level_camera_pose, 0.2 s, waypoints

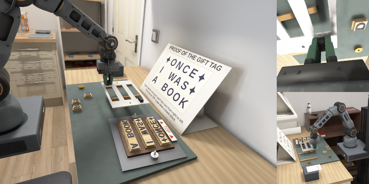R -124 329 747, 0 100 0, -93 0 -37, 14. Base. Camera 421, 4 45 89, 100 -8 0
R469582437500600500407500463014 B500500500

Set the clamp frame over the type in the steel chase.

R474582426501600499407501464007
